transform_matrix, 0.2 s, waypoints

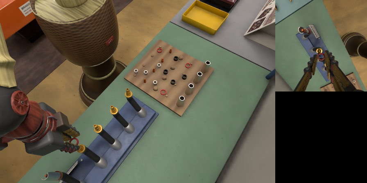R 496 -471 216, 0 1 -100, -87 50 1, 25. Camera 719 -423 711, -29 33 -90, 82 58 -5
matrix: -0.502 -0.865 -0.003 0.496 -0.865 0.501 0.011 -0.471 -0.008 0.008 -1.000 0.216; gripper: 0.025

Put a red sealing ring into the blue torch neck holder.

matrix: -0.500 -0.866 0.000 0.497 -0.866 0.500 0.001 -0.476 -0.001 0.000 -1.000 0.210; gripper: 0.018
